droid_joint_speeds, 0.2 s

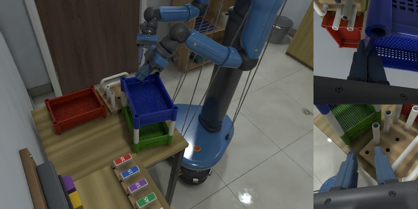R joints -10 -21 124 36 -67 132, 395 -37 916, 44 63 -64, 82 -57 0, 31. L joints -20 -10 128 -8 -79 11, 477 103 965, 64 -9 -77, 14 99 0, 6. Torso joints 716. Base. Camera 790 786 1582, -35 -60 -72, -89 45 6

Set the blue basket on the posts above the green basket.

[0.00, 0.00, 0.00, 0.00, 0.00, 0.00, 0.67, 0.00, -0.01, 0.00, 0.00, 0.02, 0.00, 0.77, 0.000, 0.000, 0.000, 0.00]
